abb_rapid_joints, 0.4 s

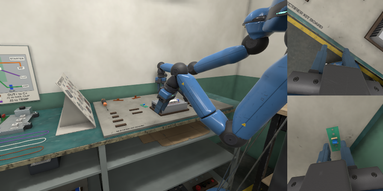R joints 29 60 36 0 -96 -112, 652 -530 61, 0 0 -100, 99 -12 0, 27. L joints -20 15 125 0 -115 0, 511 58 112, 40 -14 -91, -34 -94 0, 38. Torso joints 654. Base. Camera 352 722 386, 34 -90 -28, -94 -35 -1
T_ROB_R: MoveAbsJ [28.8,59.8,36.5,0.0,-96.1,-112.0], vmax, fine, tool0;
T_ROB_R: g_MoveTo 26.5;
T_ROB_L: MoveAbsJ [-20.0,15.0,124.6,0.0,-114.6,0.2], vmax, fine, tool0;
T_ROB_L: g_MoveTo 37.7;
Set_torso [654.1];
Set_base [0.0,0.0,0.0];

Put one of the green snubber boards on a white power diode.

T_ROB_R: MoveAbsJ [28.8,59.6,35.8,0.0,-95.3,-112.3], vmax, fine, tool0;
T_ROB_L: MoveAbsJ [-20.0,14.8,124.4,0.0,-114.3,0.2], vmax, fine, tool0;
Set_base [0.1,0.1,0.0];
